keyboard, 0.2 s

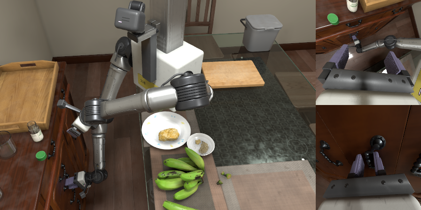R -459 1320 715, -95 29 -11, -29 -96 -3, 27. L -290 774 678, -52 75 40, 43 -17 89, 94. Base. Camera 1391, 1 71 71, 100 -1 0

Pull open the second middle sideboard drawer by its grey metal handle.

R> s1 x27
